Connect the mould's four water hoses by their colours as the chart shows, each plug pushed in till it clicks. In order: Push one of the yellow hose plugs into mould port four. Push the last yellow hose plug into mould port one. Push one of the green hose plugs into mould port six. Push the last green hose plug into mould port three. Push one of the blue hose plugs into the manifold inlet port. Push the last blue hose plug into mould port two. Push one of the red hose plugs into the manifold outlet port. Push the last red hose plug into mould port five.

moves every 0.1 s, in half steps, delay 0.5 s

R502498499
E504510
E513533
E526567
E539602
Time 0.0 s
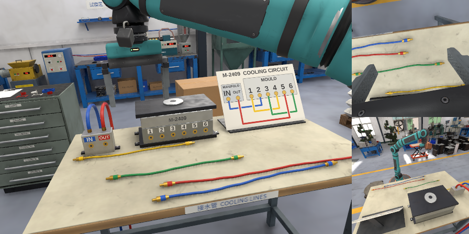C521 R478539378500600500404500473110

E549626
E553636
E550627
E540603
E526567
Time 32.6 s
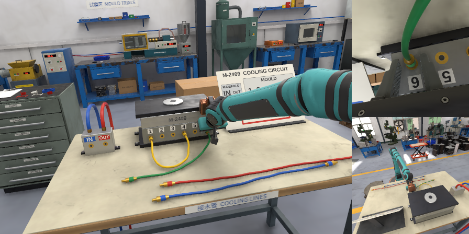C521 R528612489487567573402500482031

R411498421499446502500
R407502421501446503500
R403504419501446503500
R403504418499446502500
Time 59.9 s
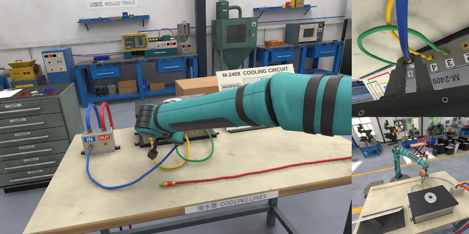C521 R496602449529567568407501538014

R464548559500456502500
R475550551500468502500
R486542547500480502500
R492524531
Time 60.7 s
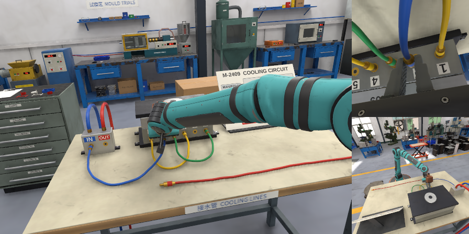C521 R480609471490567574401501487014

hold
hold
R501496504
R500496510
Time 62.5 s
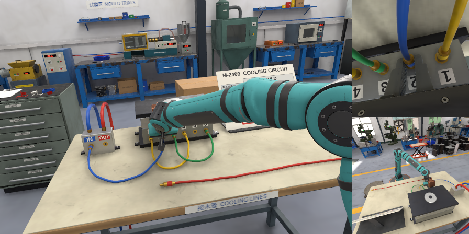C521 R478612481488568572401500483014

hold
R503496492500500500516
hold
R503496492
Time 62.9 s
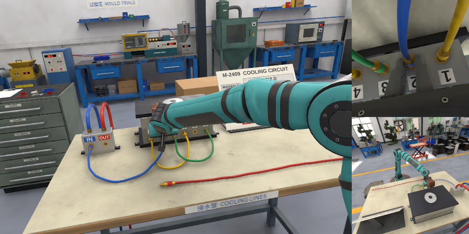C521 R478612481487567573402500482014

hold
R503490494498498500500
R503476482500492500500
R507458461500482500500
R512446435500470500500
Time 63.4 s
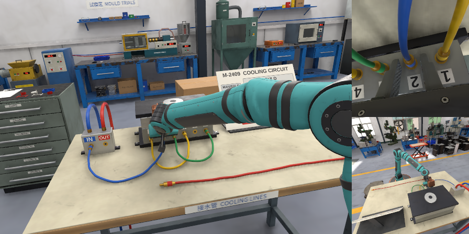C521 R478612480487566574402500482030

R519448420500460500500
R525464411500452500500
R526480412499448502500
R525494413499448502500
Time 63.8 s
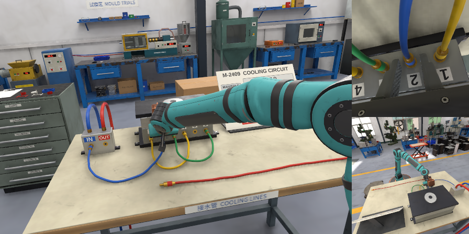C521 R478610478485567573402500479030

R525500414499448502500
R526504416500448500500
R529506416500448500500
R530506415499448502500
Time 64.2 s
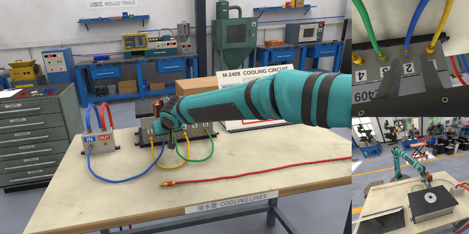C521 R481604467471567568408501461030

R528504413499446502500
R528504412499446501500
R526502411498446501500
R528504411498446501500
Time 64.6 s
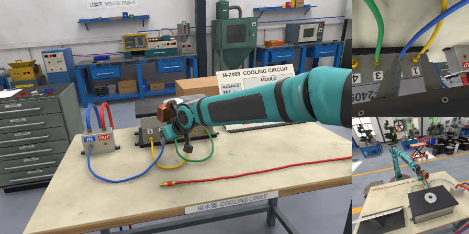C521 R485604454453567558422500437030

R530504409498446501500
R532506409498446501500
R531504409498446501500
R532506411498446501500
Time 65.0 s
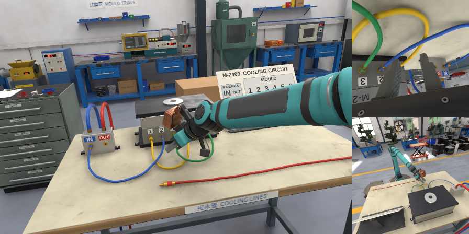C521 R490606440438567540446500416030

R528504421500452500500
R524504435500460500500
R517502453498472500500
hold
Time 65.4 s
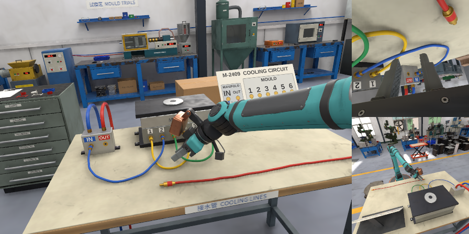C521 R493606428430567524468500405030

R505500488
hold
hold
hold
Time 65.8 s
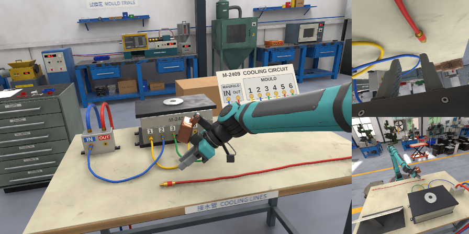C521 R498607416426567507492501400030

hold
hold
R500500498
hold
hold
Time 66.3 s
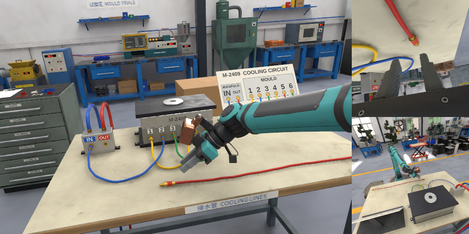C521 R498608414426567502497499400030

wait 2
R486510494
R468524493500500500503
R444546488
R430560488
R440564488
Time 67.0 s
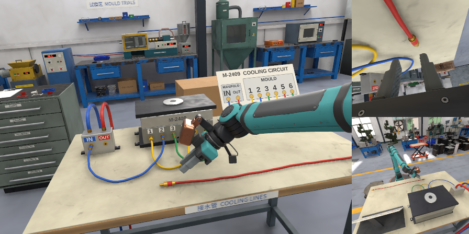C521 R498608414426567502497499400030

R460556491
R482536495
R494516496
hold
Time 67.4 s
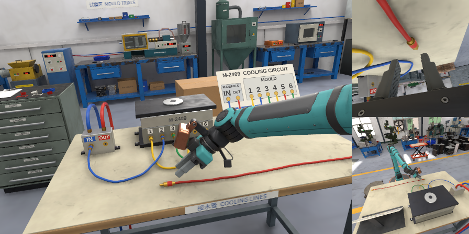C521 R493612413426567502497499400033

R500500498500500500467
hold
hold
hold
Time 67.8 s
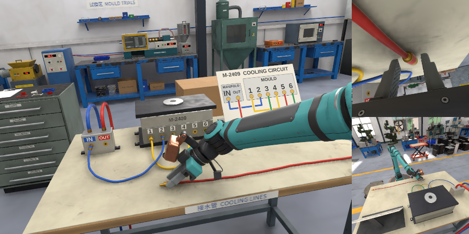C521 R486621412426567502497499400033

hold
hold
R494482504500504500500
R484462510500510500500
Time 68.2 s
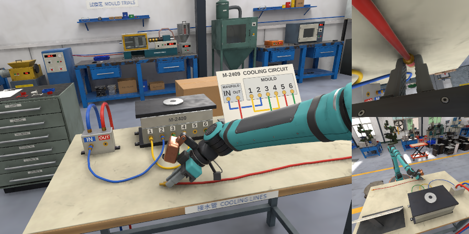C521 R486621412426567502497499400015

R467432523502520500500
R450410534502528500500
R433404547502538500500
R420412557500544502500
R413438563500550502500
R408460566502552502500
R407480567502552501500
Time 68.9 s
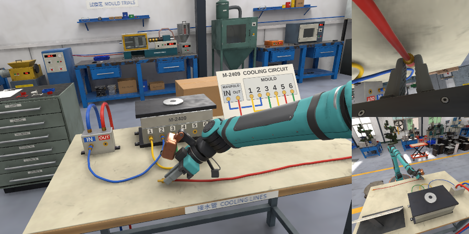C521 R483616414426567506491499400015

R407488566503552501500
R408494564503552501500
R409496563501552502500
R411496561502550503500
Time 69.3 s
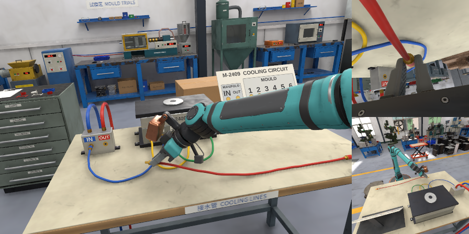C521 R471604423430568523468499405015

R412498562502550503500
R414498562503550500500
R412498562503552500500
R412498563503554500500
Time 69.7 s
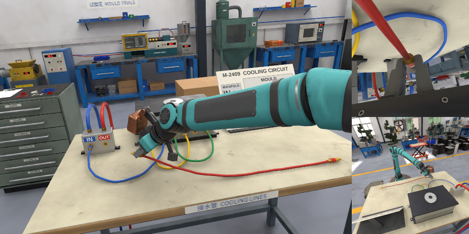C521 R456602433439568541444500417015

R413498564502554501500
R412500564502554501500
R417504562502552501500
R429524558502548501500
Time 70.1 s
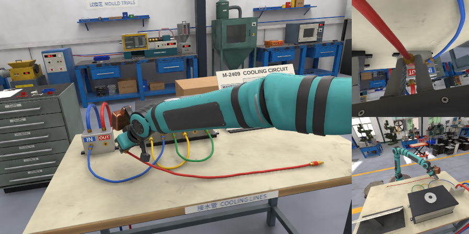C521 R444603441450567554426499432015

R447546554502542501500
R469552549502532501500
R483542545502520501500
R492524533
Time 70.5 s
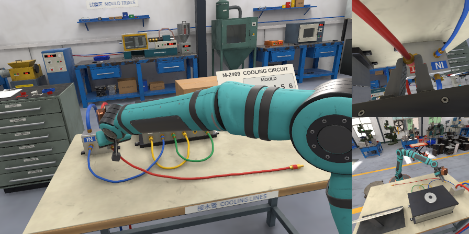C521 R430603451467567566410500456015

hold
R501502506500502500500
hold
hold
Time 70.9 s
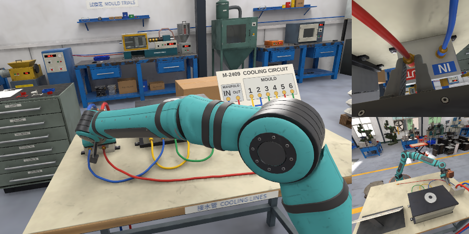C521 R420609460483567572402500478015

hold
hold
hold
R502494498
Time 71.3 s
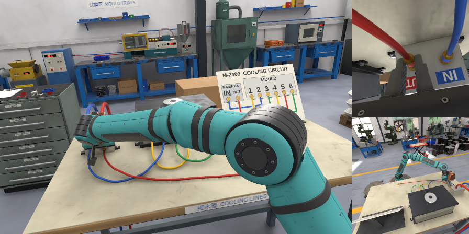C521 R419612465486567573402500482015

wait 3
R503496507
R502496513
R501496518
R498496522
R498494524
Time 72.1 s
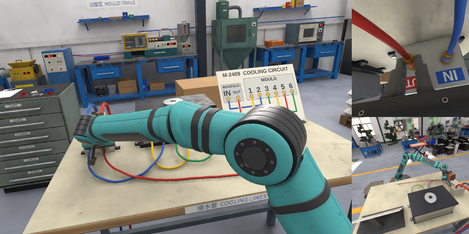C521 R419612465487567573402500482015

R497494528
R499496528
R499496528
R500496522
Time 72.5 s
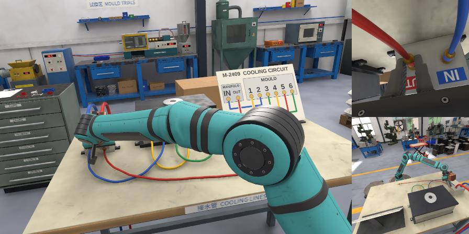C521 R419612467487567573402500482015

R499496518
R501498506
R504498491
R506496489
